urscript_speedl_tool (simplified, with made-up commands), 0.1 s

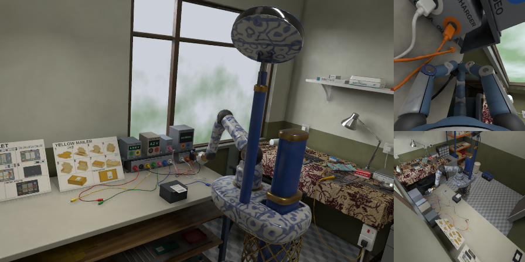R 72 779 2063, -30 48 82, 73 -43 52, 5, tips 0 -12 146, 5 3 143, -9 9 146. Base. Camera 818, 2 26 97, 100 -9 0

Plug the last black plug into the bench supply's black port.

speedl(in_tool([0.017, 0.011, -0.012, 0.00, 0.00, 0.00]), a=5)
rq_move(255)
set_thumb([0.000, 0.000, 0.000])
set_index([0.000, 0.000, 0.000])
set_middle([0.000, 0.000, 0.000])
set_base([0.000, 0.000, 0.00])
